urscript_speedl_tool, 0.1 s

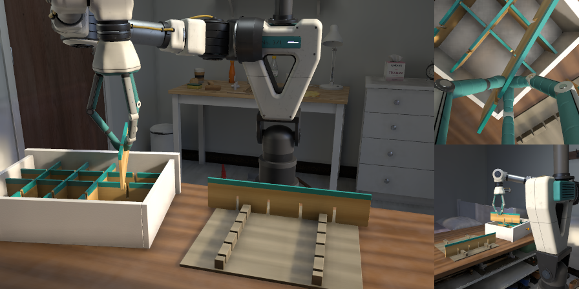R -185 238 778, 0 100 6, 99 -1 13, 0, tips 0 -7 199, 4 4 198, -3 5 199. Camera 409, 0 29 96, 100 0 0

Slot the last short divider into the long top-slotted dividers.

speedl(in_tool([-0.004, -0.014, 0.050, -0.02, 0.00, 0.43]), a=5)
rq_move(195)
set_thumb([0.000, 0.000, 0.000])
set_index([0.000, 0.000, 0.000])
set_middle([0.000, 0.000, 0.000])
